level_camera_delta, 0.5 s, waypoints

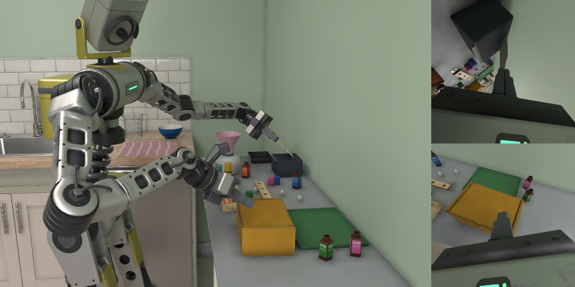R 80 410 1015, 78 57 26, 48 -27 -84, 0. L 233 401 1665, 59 40 -70, 60 -80 5, 0. Base. Camera 1366, 0 25 97, 100 0 0

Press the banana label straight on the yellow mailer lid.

R539494517473466528500 L498449411500500498500 B499500500
